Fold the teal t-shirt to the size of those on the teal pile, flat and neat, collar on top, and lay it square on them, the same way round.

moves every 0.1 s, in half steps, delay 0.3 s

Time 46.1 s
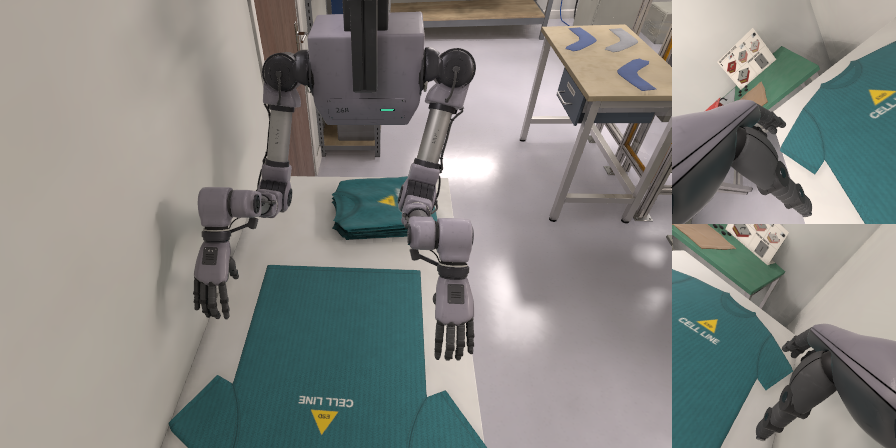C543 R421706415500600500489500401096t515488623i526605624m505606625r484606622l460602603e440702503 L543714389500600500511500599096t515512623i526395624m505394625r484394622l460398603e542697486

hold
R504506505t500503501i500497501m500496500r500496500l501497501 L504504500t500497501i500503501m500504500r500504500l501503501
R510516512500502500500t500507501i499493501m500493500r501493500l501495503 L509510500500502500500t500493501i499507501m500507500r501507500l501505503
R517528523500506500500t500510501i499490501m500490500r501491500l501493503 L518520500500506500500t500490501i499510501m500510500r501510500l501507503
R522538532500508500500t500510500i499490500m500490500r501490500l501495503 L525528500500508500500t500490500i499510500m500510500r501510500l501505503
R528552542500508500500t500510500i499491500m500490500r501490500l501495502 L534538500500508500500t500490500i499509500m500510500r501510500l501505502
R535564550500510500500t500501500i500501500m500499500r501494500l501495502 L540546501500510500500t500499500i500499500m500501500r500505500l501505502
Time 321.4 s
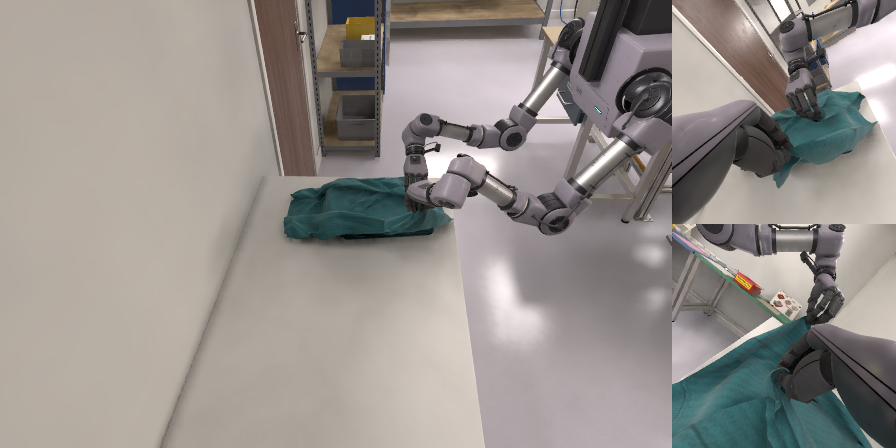C543 R555738537498590457495457410000t514549620i522559626m505559626r489552622l471553609e634709580 L549716496493598520536521409000t514452621i521443626m505443625r489450622l471448610e631706473

R508526498506500501500
R508524498507500499500
R506516497
R501508498t504517490i499482492m500491495r500504500l499505501
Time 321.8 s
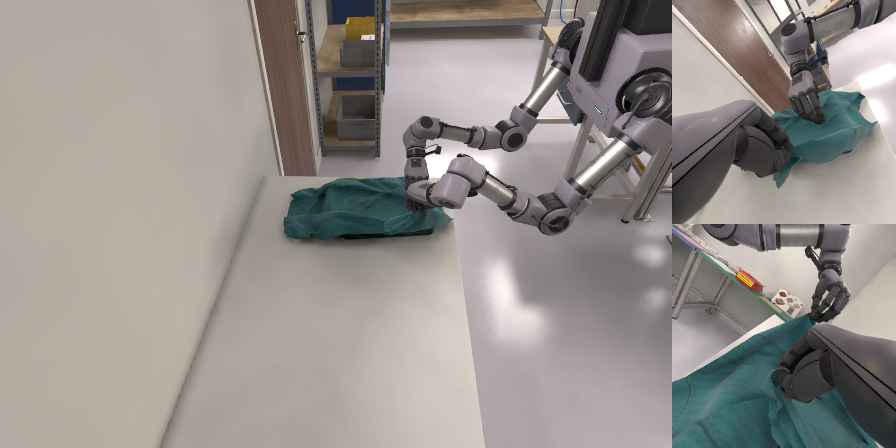C543 R555741537497592460495460409000t514549620i522559626m505559626r489552622l471553609e634709579 L549715496493598520536521409000t514452621i521443626m505443625r489450622l471448610e631706473

R500504500t502493501i500499498m500503498r499512500l498509501
Rt501476504i501510499m500511499r499515500l496518500
Rt501473505i501513500m500513500r499510499
Rt500478504r499509500
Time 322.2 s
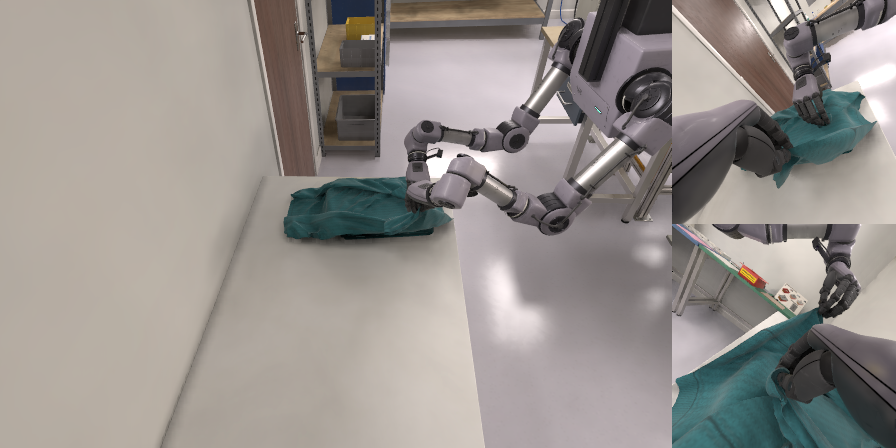C543 R556744537498593462494462408000t515548620i522559626m505559626r489554622l470555610e635710578 L549716496493598520536521409000t514452621i521443626m505443625r489450622l471448610e631706473

Rt499492501i500504500m500503500
Rt499499500
R500498500
R501490503t500501500
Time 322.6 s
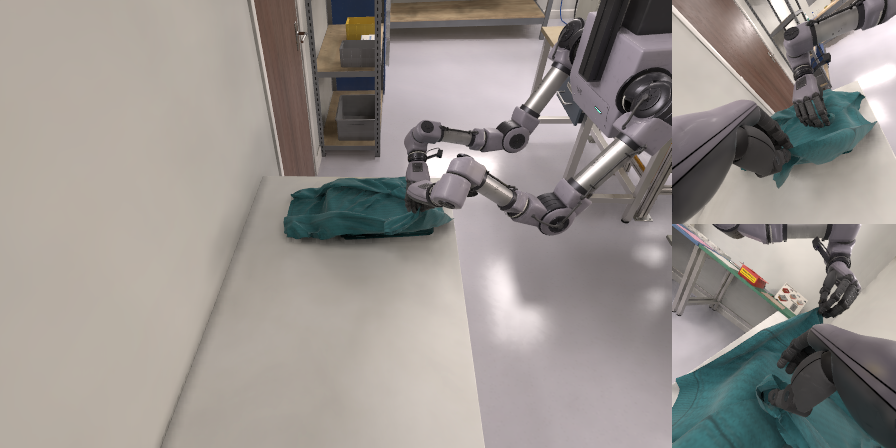C543 R556744537498593462494462408036t515521625i523572625m505572625r487569622l467571610e635710578 L549716496493598520536521409000t514452621i521443626m505443625r489450622l471448610e631706473

R500482504
R500476509
R498472512
R496466516
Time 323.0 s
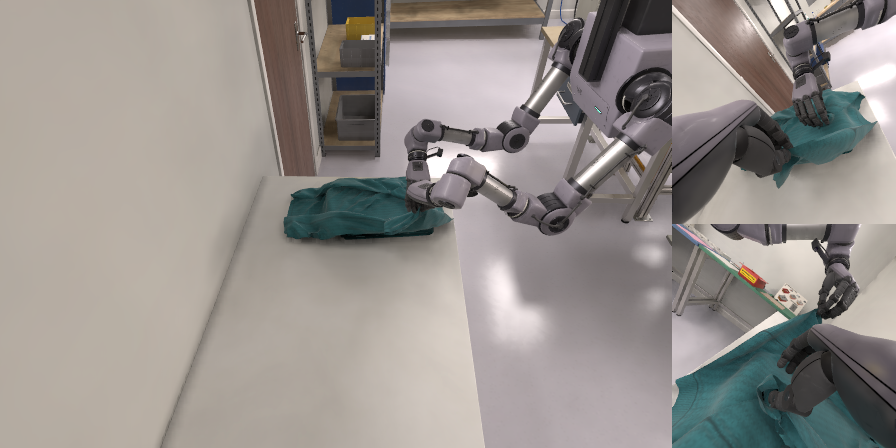C543 R557743537498593462494462408035t515522624i523572625m505572625r487571622l467572610e636710578 L549716496493598520536521409000t514452621i521443626m505443625r489450622l471448610e631706473

R495462518
R493460526503502499500 L502498505
R490460536504504500500 L503496511500502500500
R482458547507508499500 L503496515502502501500
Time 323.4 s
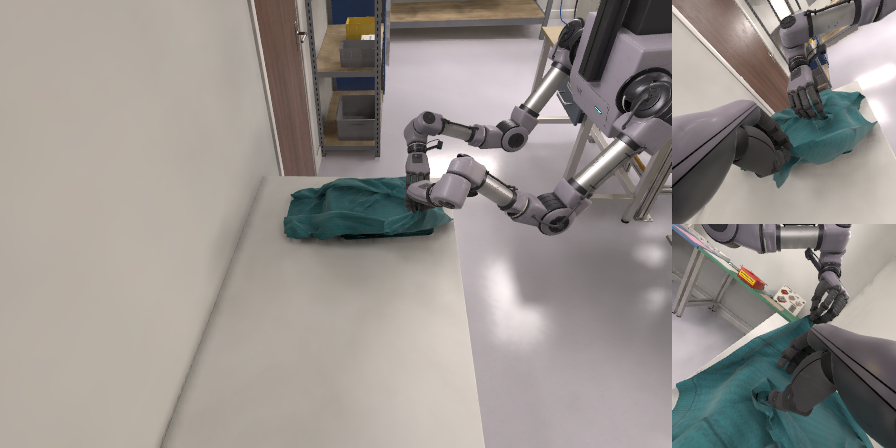C543 R556736540498593462494462408034t515522624i523572625m505572625r487571622l467572610e635710579 L549716496493598520536521409000t514452621i521443626m505443625r489450622l471448610e631706473

R477458556510510498500 L504494518502502501500
R473462560510512498500 L506494523502504501500
R471466564510514498500 L507492529502504501500
R472472566513514498500 L510490532504504500500
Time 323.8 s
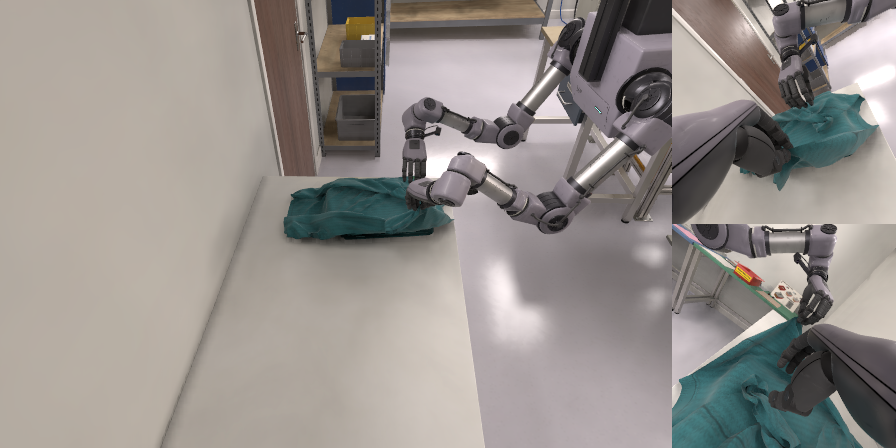C543 R553727549496594466490466406034t515522624i523572625m505572625r487571622l467572610e632709583 L549715498493598521535522409000t514452621i521443626m505443625r489450622l471448610e631706474

R476478562510512498500 L511488535504506500500
R478482559508512498500 L510488537504506502500
R479484557508510498500 L509488539504506502500
R483488550507508499500 L509492534
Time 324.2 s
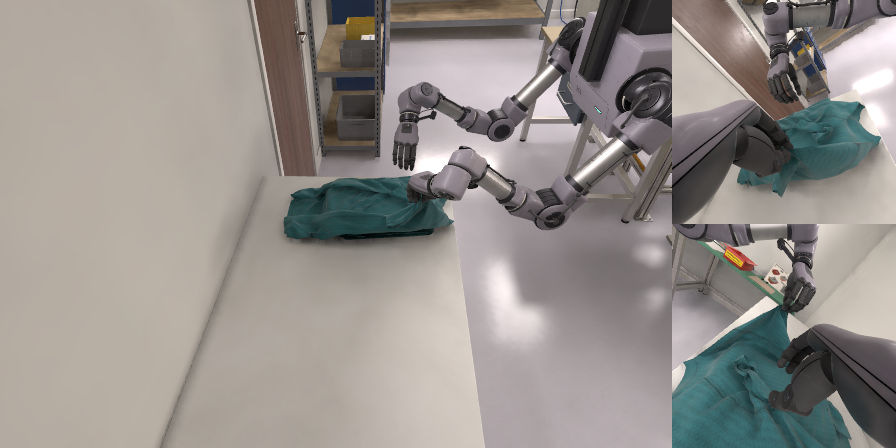C543 R547721563495597475481474405034t515522624i523572625m505572625r487571622l467572610e627706591 L551713504493597523532524408000t514452621i521443626m505443625r489450622l471448610e631707479

R485490542504508500500 L507490529502504501500
R488494536505508498500 L507492524502504501500
R489496530505506498500 L505494521502504501500
R490498524504504500500 L503496515503504499500
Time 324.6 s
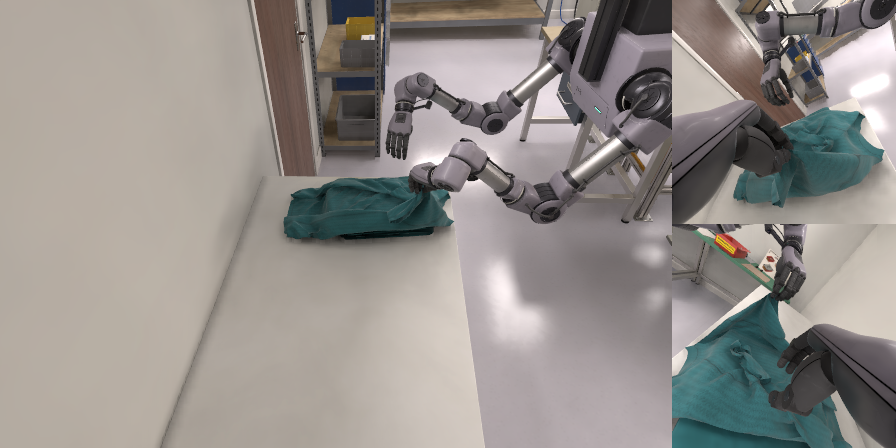C543 R543718574494598480474479406034t515522624i523572625m505572625r487571622l467572610e624704599 L553711512492597525528526408000t514452621i521443626m505443625r489450622l471448610e631707486

R491498520503504499500 L503496511
R496498512 L503498506
hold
L500500500
